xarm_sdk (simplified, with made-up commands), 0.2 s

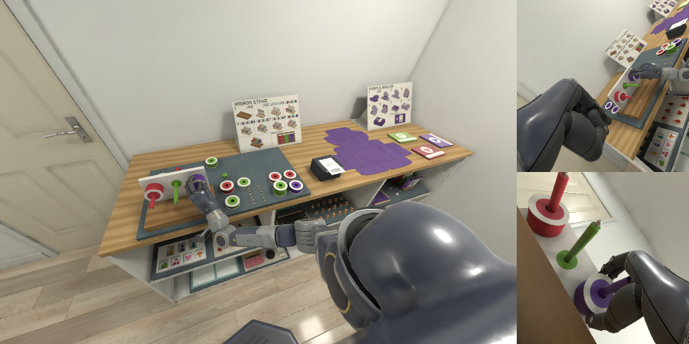R 640 -98 129, 97 -25 1, 12 48 87, 56, tips 15 9 124, 24 80 125, 6 79 125, -10 43 56, -22 41 51. L 438 344 348, 24 -35 -91, -52 74 -42, 0, tips 21 -44 80, 18 -47 124, 6 -44 74, -10 -40 66, -22 -39 60. Base. Head -33 42. Camera 103 -44 633, 62 -40 -67, -54 -84 0
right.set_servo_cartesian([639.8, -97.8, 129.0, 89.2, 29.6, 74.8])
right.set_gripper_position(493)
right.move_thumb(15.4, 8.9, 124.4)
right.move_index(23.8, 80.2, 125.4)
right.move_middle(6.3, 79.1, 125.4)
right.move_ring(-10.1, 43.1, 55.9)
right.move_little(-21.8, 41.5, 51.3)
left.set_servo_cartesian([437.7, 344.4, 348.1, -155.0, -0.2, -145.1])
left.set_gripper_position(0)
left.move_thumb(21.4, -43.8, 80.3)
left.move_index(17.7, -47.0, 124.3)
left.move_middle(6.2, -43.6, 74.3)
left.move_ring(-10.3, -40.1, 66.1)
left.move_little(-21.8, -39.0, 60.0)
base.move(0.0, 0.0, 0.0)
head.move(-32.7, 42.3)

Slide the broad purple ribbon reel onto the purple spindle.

right.set_servo_cartesian([639.4, -97.2, 127.4, 89.4, 28.6, 75.0])
right.move_thumb(15.4, 7.9, 124.4)
right.move_index(23.8, 81.2, 125.4)
right.move_middle(6.3, 80.1, 125.4)
right.move_ring(-10.2, 43.4, 55.6)
right.move_little(-21.1, 40.6, 52.1)
left.set_servo_cartesian([437.9, 344.2, 348.0, -154.9, -0.2, -145.1])
left.move_thumb(21.3, -44.4, 80.8)
left.move_index(16.9, -48.0, 124.5)
left.move_middle(6.0, -43.3, 74.4)
left.move_ring(-10.3, -40.2, 66.0)
left.move_little(-21.7, -39.0, 59.9)
